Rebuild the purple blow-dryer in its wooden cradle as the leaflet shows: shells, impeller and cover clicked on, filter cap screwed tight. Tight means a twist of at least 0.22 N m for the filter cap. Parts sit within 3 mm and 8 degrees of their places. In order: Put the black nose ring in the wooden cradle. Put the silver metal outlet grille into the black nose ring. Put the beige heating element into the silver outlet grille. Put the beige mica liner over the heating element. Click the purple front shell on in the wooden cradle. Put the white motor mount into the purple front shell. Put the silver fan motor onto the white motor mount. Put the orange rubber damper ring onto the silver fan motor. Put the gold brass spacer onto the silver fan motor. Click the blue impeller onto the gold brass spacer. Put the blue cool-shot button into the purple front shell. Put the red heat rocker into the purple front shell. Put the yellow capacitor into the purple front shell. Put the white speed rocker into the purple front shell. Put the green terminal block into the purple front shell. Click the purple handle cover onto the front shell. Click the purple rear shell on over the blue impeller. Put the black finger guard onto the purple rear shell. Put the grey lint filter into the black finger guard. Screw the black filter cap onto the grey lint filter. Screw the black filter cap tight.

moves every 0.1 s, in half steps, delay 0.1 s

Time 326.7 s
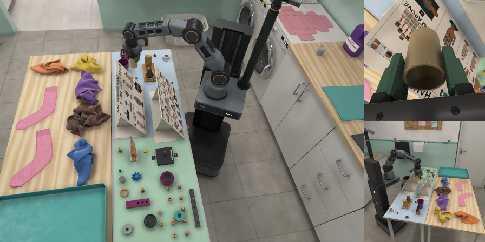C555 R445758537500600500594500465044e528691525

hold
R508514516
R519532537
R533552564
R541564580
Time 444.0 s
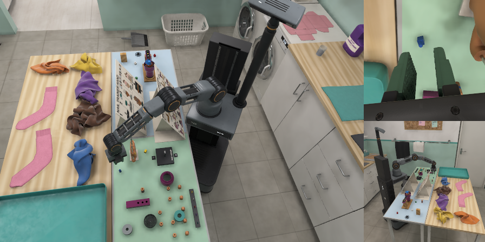C555 R437816395501600501588499547026e501733439

R495560482
R498530492
hold
hold
hold
R498504501500494500500
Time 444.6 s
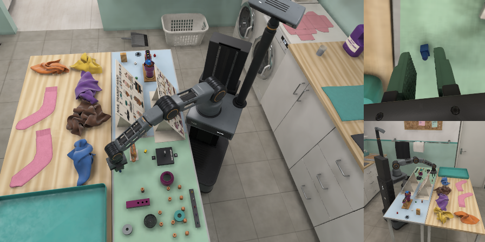C555 R437824392500600500588500548026e500740438

R498508501500490500500
R500520500500490500500
R500530500500494500500
R500534500
R500530500
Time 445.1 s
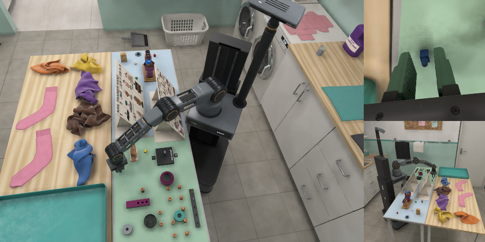C555 R437829392500600500584500554026e499745437

R500520500
hold
hold
R500498500500500500481
hold
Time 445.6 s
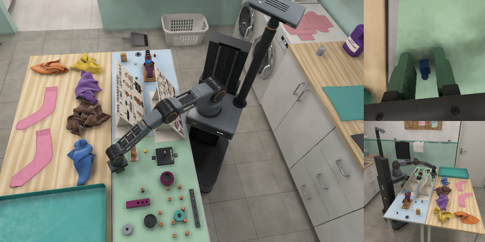C555 R437833392500600500584500554026e499747437

hold
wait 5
R500500500500500500495
hold
hold
R501476502
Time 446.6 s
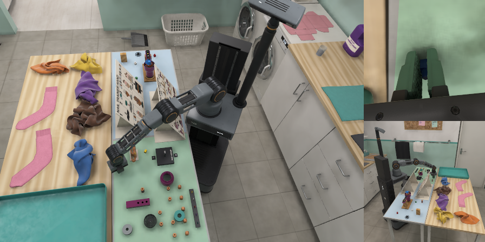C555 R437832392500600500584500554011e499747437

R498450505
R495424521
R491414539500502500500
R485400555500504500500
R482396565501506497500
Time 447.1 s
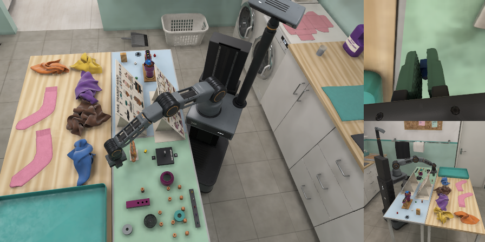C555 R435816398499600500585501553011e500729442

R481394568501506497500
R482394570500506500500
R483396572500506500500
R480400575502506499500
R476406584502506499500
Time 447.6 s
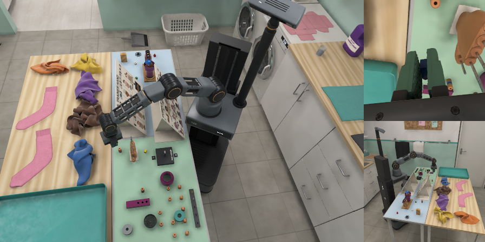C555 R430788416500600499588501548011e503711454

R474414590500506500500
R474420594500506500500
R473424597502508499500
R472432604502508499500
R471446609500508500500
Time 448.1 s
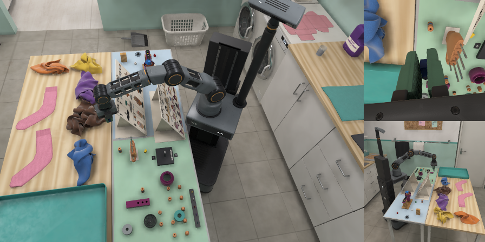C555 R424767438500600500590500543011e504704464

R470462608500508500500
R473476597502508499500
R479486574502506499500
R487492549501504502500
R495496525
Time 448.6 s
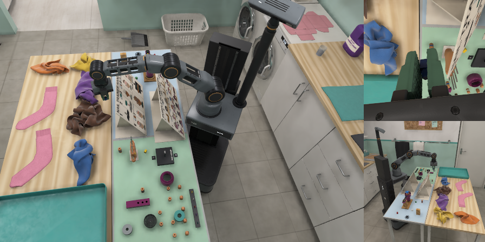C555 R416758465500600500593500537011e500705476

hold
R500500500
hold
hold
B492500503
B477500508
